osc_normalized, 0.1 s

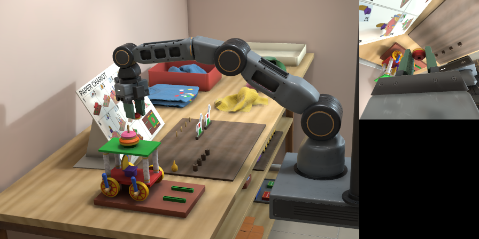R 643 18 174, -10 5 -99, -52 -86 0, 29. Base. Camera -94 1675 815, 31 -88 -35, -95 -32 -5

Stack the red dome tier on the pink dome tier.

[-0.024, 0.139, 0.061, 0.005, -0.004, -0.031, 0.47, 0.000, 0.000, 0.000]
